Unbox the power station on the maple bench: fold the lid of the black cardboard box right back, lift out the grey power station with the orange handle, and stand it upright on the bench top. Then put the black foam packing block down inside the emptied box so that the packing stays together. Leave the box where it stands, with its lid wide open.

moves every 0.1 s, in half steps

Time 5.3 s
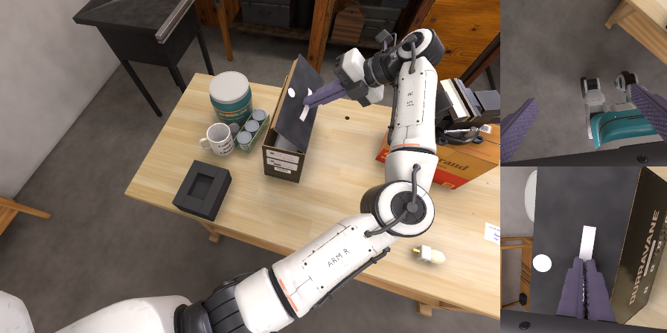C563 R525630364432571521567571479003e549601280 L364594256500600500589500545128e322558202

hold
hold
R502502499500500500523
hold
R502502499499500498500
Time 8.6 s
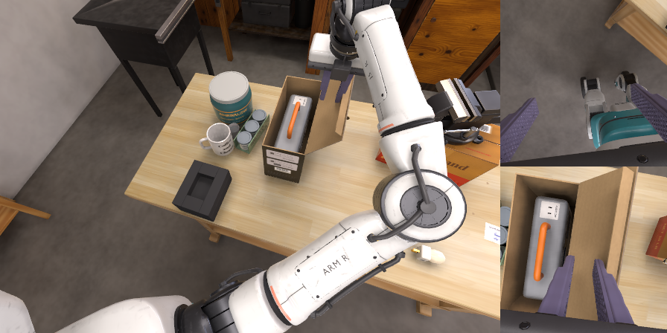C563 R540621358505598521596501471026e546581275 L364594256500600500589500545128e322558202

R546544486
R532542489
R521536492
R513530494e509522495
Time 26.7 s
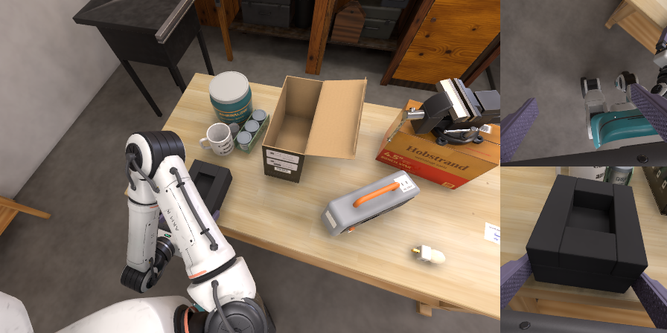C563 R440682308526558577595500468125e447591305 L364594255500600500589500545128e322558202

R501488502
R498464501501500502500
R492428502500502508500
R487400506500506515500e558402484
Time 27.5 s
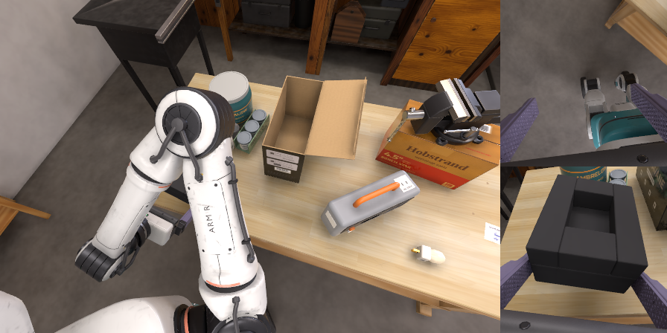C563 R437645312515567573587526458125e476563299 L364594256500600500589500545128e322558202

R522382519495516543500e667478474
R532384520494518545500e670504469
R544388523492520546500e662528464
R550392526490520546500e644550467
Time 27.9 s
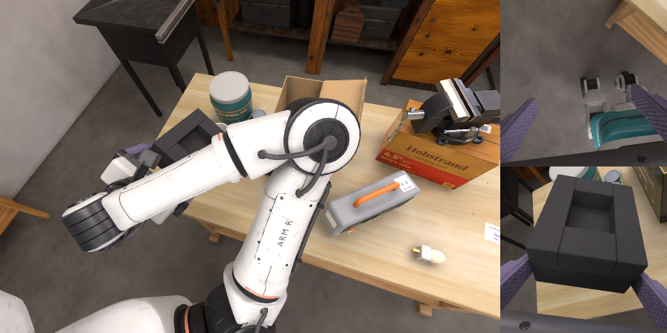C563 R445620316499574567567550445125e513563293 L364594256500600500589500545128e322558202

R560398529487522545500e623570473
R569406533485524545500e600574471
R577420539483524544500e583574471
R583436546481524545500e567574474
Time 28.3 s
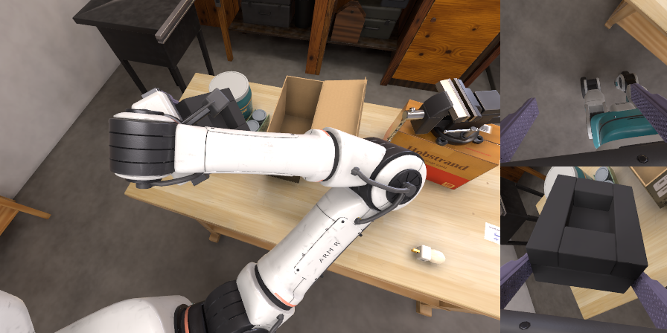C563 R460601324483579558537560429125e537579286 L364594256500600500589500545128e322558202

R589458555478526543500e554574477
R593474562476528542500e544572480
R597486567474526540500e534562480
R599494569473526538500
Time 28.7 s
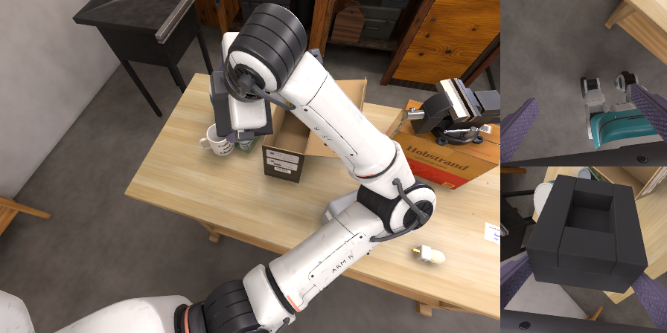C563 R481595337466582547503551414125e547594281 L364594256500600500589500545128e322558202

R602500570474526536500
R600506570473524532500
R597510569474522528500
R589512563477520523500
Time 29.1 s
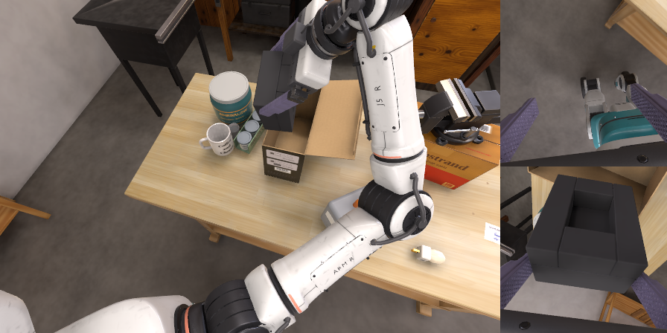C563 R503597351453580536478529407125e549600280 L364594256500600500589500545128e322558202

R567510548483516515500
R541506530490510509500
R519502516
R503500505499502498500
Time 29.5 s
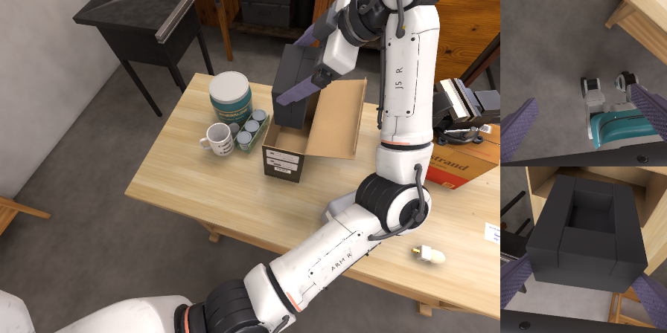C563 R511598357449579534471521407125e547598282 L364594256500600500589500545128e322558202

hold
hold
hold
R500500500
R500510500
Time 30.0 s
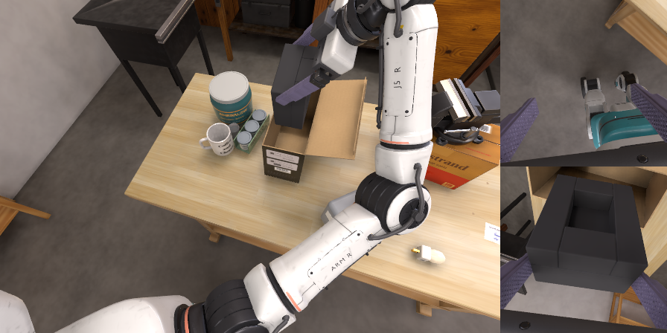C563 R511598357450580534471522407125e547598282 L364594256500600500589500545128e322558202

R501530502498500501500
R501556504494500502500
R502580508491500505500
R505594511487500506500
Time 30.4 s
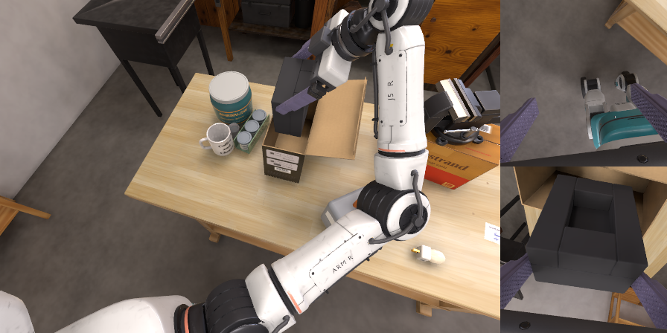C563 R511609358449580531471518406125e549603280 L364594256500600500589500545128e322558202

R505598511485500504500
R503598512485500504500
R503598512485500504500
R505596509487500506500
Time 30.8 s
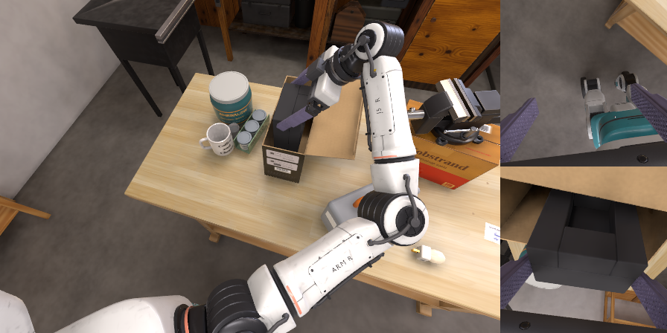C563 R511631361446582521471505405125e551608279 L364594256500600500589500545128e322558202

R504594507491500505500
R503584503
R501570502
R500550500
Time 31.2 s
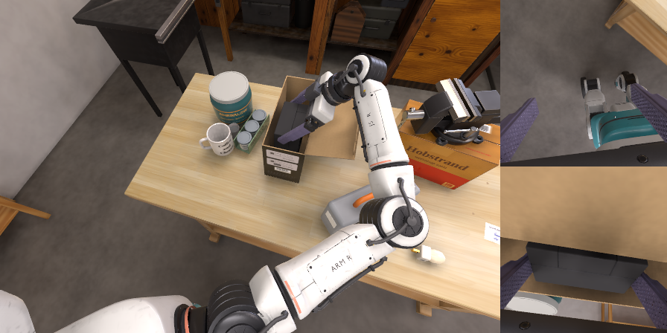C563 R512649362444581518471501404125e552611277 L364594256500600500589500545128e322558202

R499530498
R500516500
R500508500
hold
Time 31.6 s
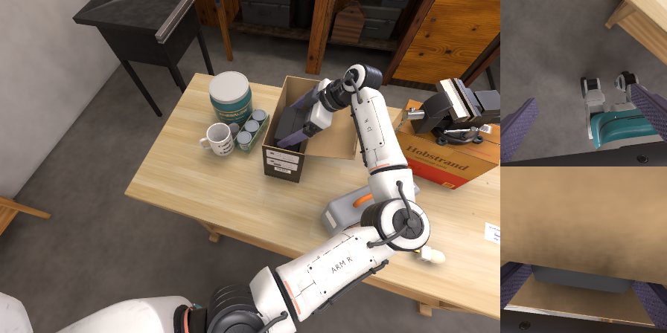C563 R512653362444581518471501404125e552612276 L364594255500600500589500545128e322558202

R502510499
hold
hold
R501502502
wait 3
R500500500
hold
hold
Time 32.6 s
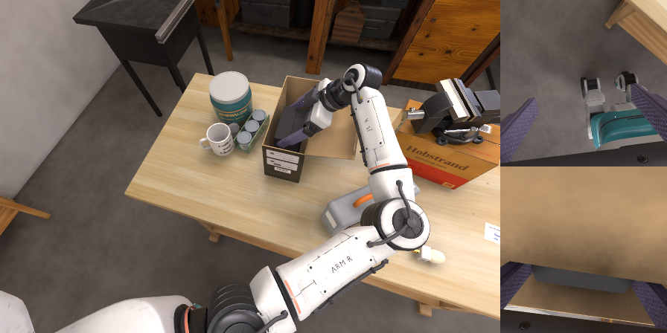C563 R512653362444581518471501404125e552612276 L364594256500600500589500545128e322558202

hold
hold
R500500500500500500515
hold
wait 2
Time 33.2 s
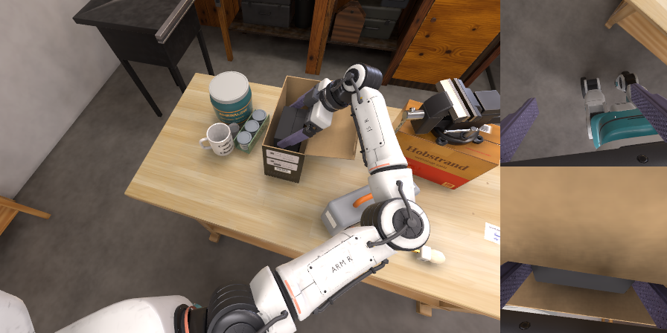C563 R512653362444581518471501404128e552612276 L364594256500600500589500545128e322558202

R500496500
R500488500498500499500
R501470498
R503452495500500500500
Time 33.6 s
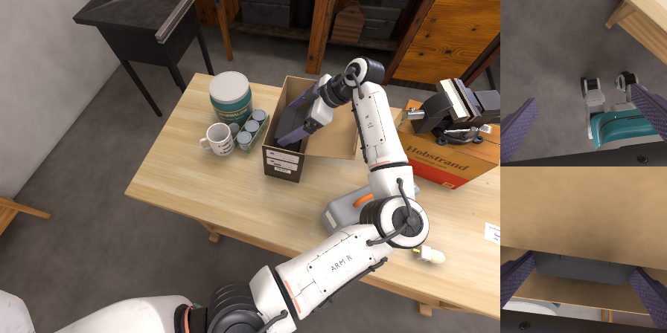C563 R512648361445582517471500404128e552611277 L364594256500600500589500545128e322558202

R505432488
R511418478
R515408471
R518406466
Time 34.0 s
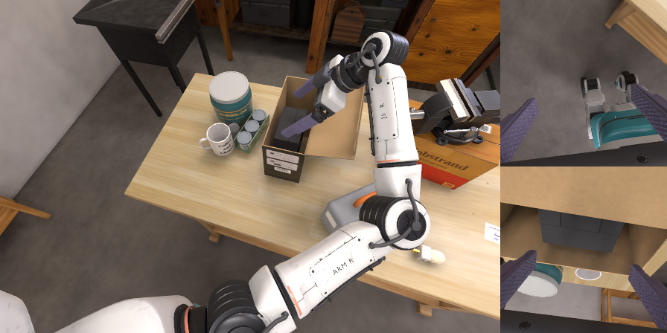C563 R515630356445581518470501404128e551609277 L364594256500600500589500545128e322558202

R514418469
R510444477
R505468488
R503488495
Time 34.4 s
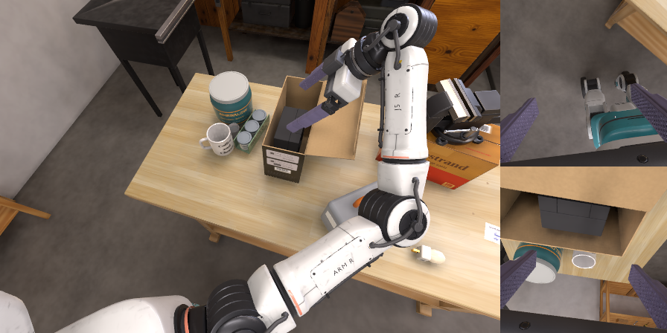C563 R517619352445581518471501404128e551607279 L364594256500600500589500545128e322558202

hold
hold
hold
hold
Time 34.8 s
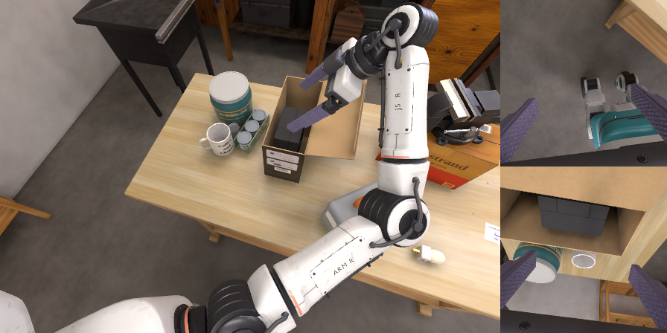C563 R517619352445581517471501404128e551607279 L364594256500600500589500545128e322558202

hold
hold
hold
